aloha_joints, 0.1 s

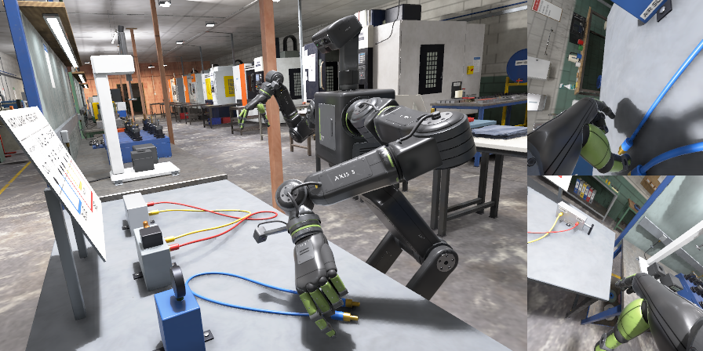R joints 3 66 55 130 -95 116 -158, 288 -422 255, 0 0 -100, 100 0 0, 96, tips 15 -12 123, 21 106 124, 4 106 125, -13 107 122, -28 104 102. L joints 49 89 -70 107 42 -93 77, 298 601 24, -46 24 -86, -46 -89 0, 47, tips 15 -4 123, 15 -89 124, 6 -44 74, -10 -40 66, -21 -39 60. Torso joints 404. Base. Camera 473 1101 420, -13 -96 -25, -99 15 -7
[0.861, 1.562, -1.230, 1.862, 0.735, -1.625, 1.339, 0.49, 0.015, -0.004, 0.123, 0.015, -0.089, 0.124, 0.006, -0.044, 0.074, -0.010, -0.040, 0.066, -0.021, -0.039, 0.060, 0.044, 1.148, 0.953, 2.268, -1.654, 2.022, -2.766, 1.00, 0.015, -0.012, 0.123, 0.021, 0.106, 0.124, 0.004, 0.106, 0.125, -0.013, 0.107, 0.122, -0.028, 0.104, 0.102, 0.404, 0.000, 0.000, 0.000]

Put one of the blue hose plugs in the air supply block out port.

[0.848, 1.551, -1.240, 1.851, 0.725, -1.610, 1.354, 0.49, 0.015, -0.004, 0.123, 0.015, -0.089, 0.124, 0.006, -0.044, 0.074, -0.010, -0.040, 0.065, -0.021, -0.039, 0.060, 0.044, 1.148, 0.953, 2.268, -1.654, 2.022, -2.767, 1.00, 0.015, -0.012, 0.123, 0.021, 0.106, 0.124, 0.004, 0.106, 0.125, -0.013, 0.107, 0.122, -0.028, 0.104, 0.102, 0.404, 0.000, 0.000, 0.000]
